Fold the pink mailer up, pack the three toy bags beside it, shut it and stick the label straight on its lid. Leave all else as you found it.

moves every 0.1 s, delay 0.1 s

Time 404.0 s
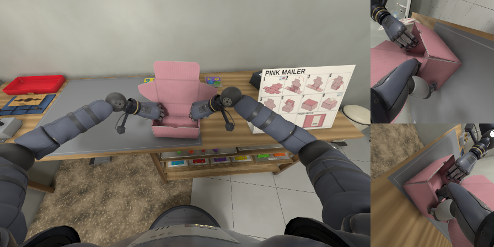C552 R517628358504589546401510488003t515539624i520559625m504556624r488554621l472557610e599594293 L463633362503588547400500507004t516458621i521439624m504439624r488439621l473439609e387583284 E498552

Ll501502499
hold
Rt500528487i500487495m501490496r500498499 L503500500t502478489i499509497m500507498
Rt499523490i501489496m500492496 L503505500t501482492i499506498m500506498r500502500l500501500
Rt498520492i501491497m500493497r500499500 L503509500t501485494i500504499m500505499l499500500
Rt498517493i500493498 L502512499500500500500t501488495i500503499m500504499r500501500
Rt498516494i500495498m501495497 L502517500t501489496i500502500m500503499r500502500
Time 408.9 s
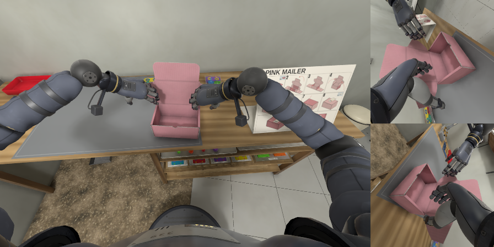C552 R521596343503588547400500507046t514517624i521577625m504577625r488578622l473580609e610584290 L451597354494591540401501484096t516513622i521391623m504392624r487392620l472393601e374566276 E498552

R508485476 L450480489492475498500t498512493i500489492e480479470
R503495492 L452480489492475497500t500506496l499495495
L453480489492475496500l499496496
L453480488493475496500t501501499
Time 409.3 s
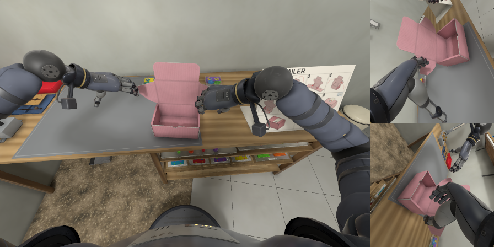C552 R523590335503588547400500507046t514517624i521577625m504577625r488578622l473580609e612582289 L429589349486596525414501449096t515528614i521378614m504377615r487376611l472384593e367559263 E498552

L452479488494475495500
L456481489494477495500
L473488493496486497500
L490496498
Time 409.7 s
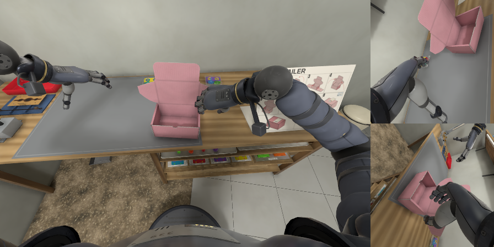C552 R523590335503588546400500507046t514517624i521577625m504577625r488578622l473580609e612582289 L412581344487598513434501425096t515529613i521377614m504377615r487376611l471382592e364555255 E498552

hold
hold
hold
hold
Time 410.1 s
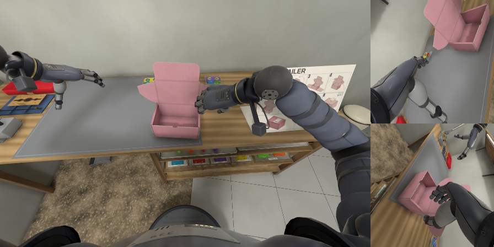C552 R523590335503589546400500507046t514517624i521577625m504577625r488578622l473580609e612582289 L409580343487599511437500422096t515529613i521377614m504377615r487376611l471382592e363554253 E498552

B502500497
B507500487
B514500473
L502501503 B521499459
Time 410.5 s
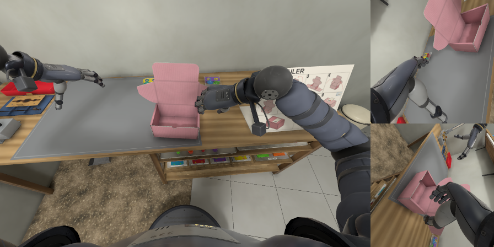C552 R523590335503588547400500507046t514517624i521577625m504577625r488578622l473580609e613582290 L409580343487598511437501422096t515529613i521377614m504377615r487376611l471382591e364554254 E498552

R502502502 B528499447
R502501501500501500500 B534498438
L502500501 B537498432
R501500501 B539497427
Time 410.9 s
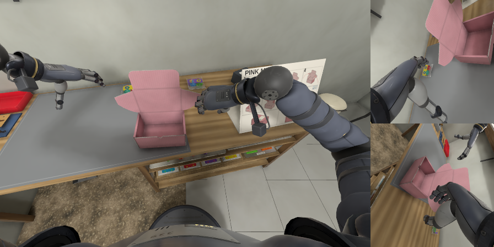C552 R524590335504588547400500508046t514517624i521577625m504577625r488578622l473580609e614582288 L410580344487598511437500422096t515529613i521377614m504377615r487376611l471382591e365554260 E498552

B540497425
R502500500 B540497426
B537498431
R500500499 B534498438
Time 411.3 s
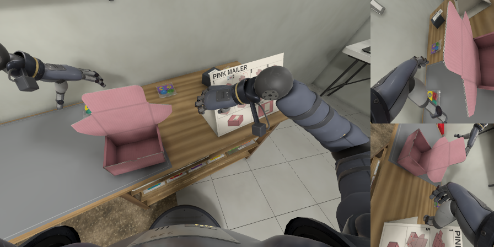C552 R524591335504588546400500508046t514517624i521577625m504577625r488578622l473580609e614582287 L410581343487599511437500422096t515529613i521377614m504377615r487376611l471382591e364554259 E498552

B529498447
B523499458
L499499499 B515499472
R499499498 L498499497 B508499485
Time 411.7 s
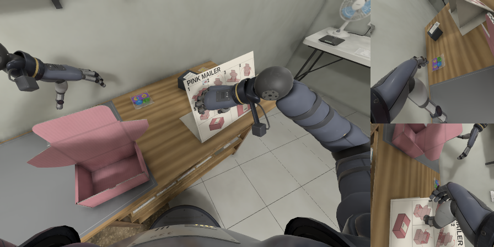C552 R524591335504589546400500508046t514517624i521577625m504577625r488578622l473580609e612582288 L410581343487599511437500422096t515529613i521377614m504377615r487376611l471382591e363554253 E498552

R498499498500499500500
R498499498
L499500499
hold
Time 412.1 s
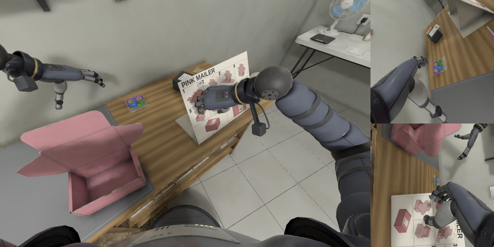C552 R523591335503589546400500507046t514517624i521577625m504577625r488578622l473580609e612582289 L409580343487598511437500422096t515529613i521377614m504377615r487376611l471382591e363554254 E498552

hold
hold
hold
E503501
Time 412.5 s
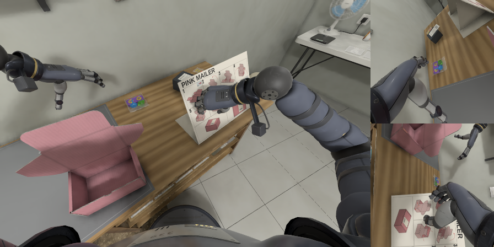C552 R523591335503589546400500507046t514517624i521577625m504577625r488578622l473580609e612582289 L409581343487598511437500422096t515529613i521377614m504377615r487376611l471382591e363554253 E498552

E519502
E547506
E581510
E612514
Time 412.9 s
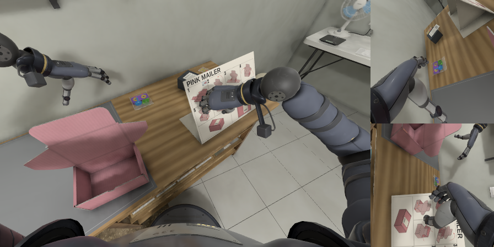C553 R534590332508589546402500518046t514517624i521577625m504577625r488578622l473580609e618582277 L422580353488598512429500429096t515529613i521377614m504377615r487376611l471382591e367554268 E504553

E634516
E643517
E639517
E621515
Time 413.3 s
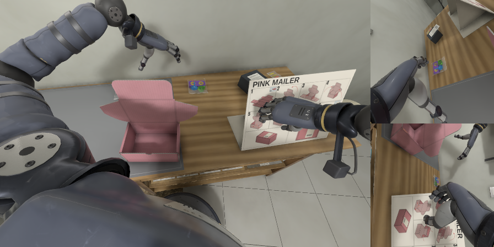C557 R583589300531589535426500567046t514517624i521577625m504577625r488578622l473580609e624580209 L498579376496598517403500477096t515529613i521377614m504377615r487376611l471382591e406553334 E536557

E592511
E556507
hold
hold
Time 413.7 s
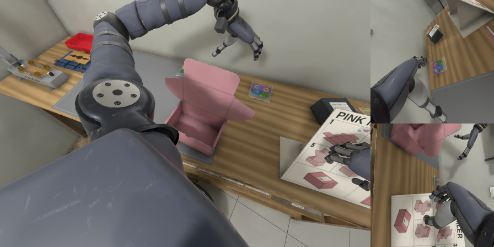C559 R602588265542589520456500590046t514517624i521577625m504577625r488578622l473580609e607580165 L552578368503598517401500515096t515529613i521377614m504377615r487376611l471382591e451552362 E558559

hold
hold
hold
hold
L490513517502502500500
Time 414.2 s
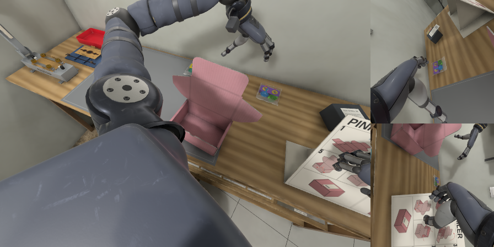C559 R602588263542589520458500591046t514517624i521577625m504577625r488578622l473580609e605580163 L555578367503598517402500517096t515529613i521377614m504377615r487376611l471382591e454552363 E559560

L481526534503504499500
L475532542503505499500
L475532542504505499500
L477532541504505499500
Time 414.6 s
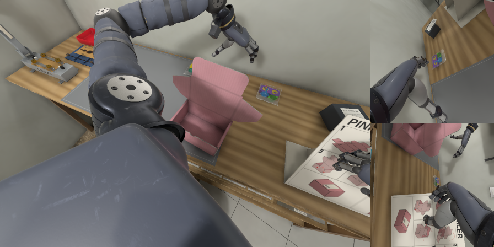C560 R603588263542589520458500591046t514517624i521577625m504577625r488578622l473580609e606580162 L546590382506598521403500524096t515529613i521377614m504377615r487376611l471382591e445551360 E559560

L477532541504505499500
L477532541505505499500
L476532541505505499500
L477532541504505499500
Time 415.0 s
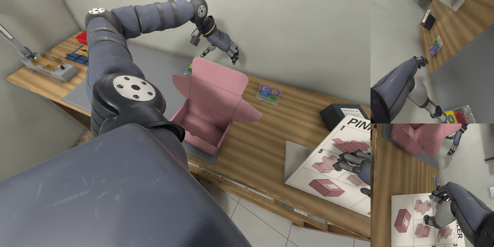C559 R602588263542589520458500591046t514517624i521577625m504577625r488578622l473580609e605580163 L537602398509596526405500530096t515529613i521377614m504377615r487376611l471382591e442551359 E559560

L477532541504505499500
L477532540504505499500
L477531541505505499500
L477531541505505498500
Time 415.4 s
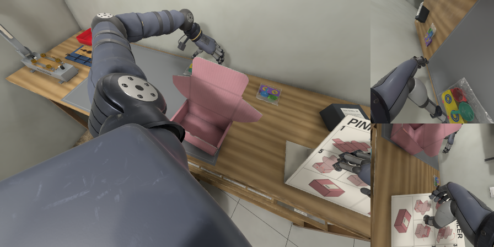C559 R602588263542589520458500591046t514517624i521577625m504577625r488578622l473580609e605580163 L526617418513594531407500538096t515529613i521377614m504377615r487376611l471382591e445555360 E559560

L478529538504505498500
L486519523
L495507508
hold
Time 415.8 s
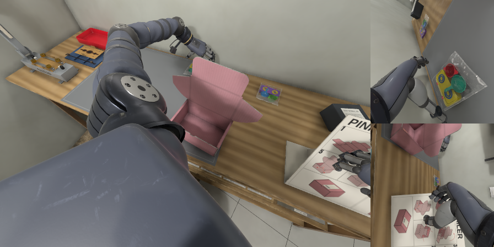C560 R602588262542589520458500591046t514517624i521577625m504577625r488578622l473580609e605580162 L520626428516593533409501542096t515529613i521377614m504377615r487376611l471382591e451561361 E559560

hold
hold
hold
L501500501
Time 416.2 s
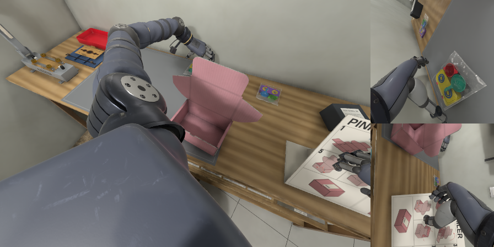C560 R602588263542589520458500591046t514517624i521577625m504577625r488578622l473580609e605580162 L520626428516593534409501542096t515529613i521377614m504377615r487376611l471382591e451561361 E559560

L501499502
hold
hold
hold
L497511498t500495503i500505504m500505504r500505504l501503503e499498499
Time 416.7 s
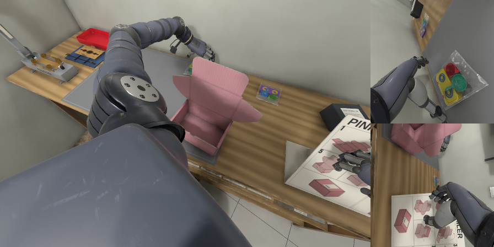C559 R602588263542589520458500591046t514517624i521577625m504577625r488578622l473580609e605580162 L521626429516593534409501542096t515529613i521377614m504377615r487376611l471382591e452561362 E559560

L494522497501499501500i500507505l501505504
L495525499m500505504r500505504
L498522499m500504502r500504502l500502502
L499518499t500499501
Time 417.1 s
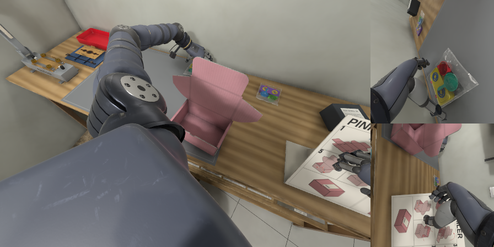C559 R602588263542589520458500591046t514517624i521577625m504577625r488578622l473580609e605580163 L519633428515593534409499541096t515525616i521383618m504382618r487381614l472386595e452562362 E559560

L500514499t500498502
L500508500t500499501i500502501
Lt500501500i501500500
Lt500499500
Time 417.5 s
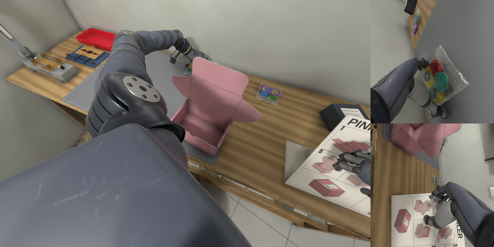C559 R602588263542589520458500591046t514517624i521577625m504577625r488578622l473580609e605580162 L519639428515593535409499541096t515523618i521385619m504384619r487383615l472386596e454565361 E559560

Lt500496502i500506503m500504503r500503502l500504503
L500500500t500494503r500503503l500505504
Li500506504m500505503r500503503
Li500506503m500505503r500504503l500504503
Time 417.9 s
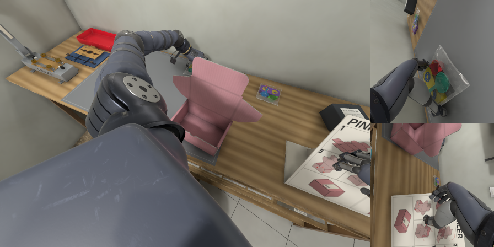C559 R602588263542589520458500591046t514517624i521577625m504577625r488578622l473580609e605580163 L519639428515593534409500541096t515519620i521389621m504388622r487386618l472391599e454565362 E559560

Lt501500500i500503501m500505503r500506503l500507505
Li500502500m500505502r500506503
Lt500497501m500506501r500506502l500505503
Lm500505501r500505501
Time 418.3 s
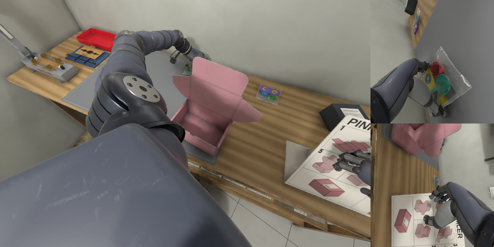C559 R602588263542589520458500591046t514517624i521577625m504577625r488578622l473580609e605580163 L519639428515593534409500541096t516521619i520390622m504393625r488392621l472397603e454565362 E559560

Lm500506500r500505500
Lm500505500r500505500
Lm500504500r500505500l500497498
Lt500495502i501506502m499500500l500499499
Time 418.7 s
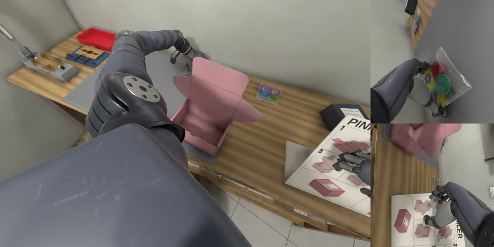C559 R602588263542589520458500591046t514517624i521577625m504577625r488578622l473580609e605580163 L519639428515593534409500541096t515521619i520390622m504399625r488399621l472398604e454565362 E559560

Lt500488504i500509504m500502501l500497498
Lt500482505i500512504m500504500l500497498
Lt500481505i500512504m500505500r500503501
Lt499484504i500513504m500507500r500505501l500498499
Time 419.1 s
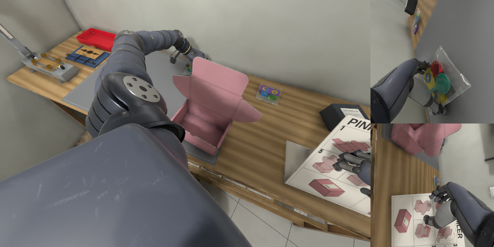C559 R602588263542589520458500591046t514517624i521577625m504577625r488578622l473580609e605580163 L519638428515593534409500541096t516517620i520391623m504397625r488399621l472395602e454565362 E559560

Lm500508500
Lm500508501r500505501
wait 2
R500476500 L500501500
R500456500 L500499500
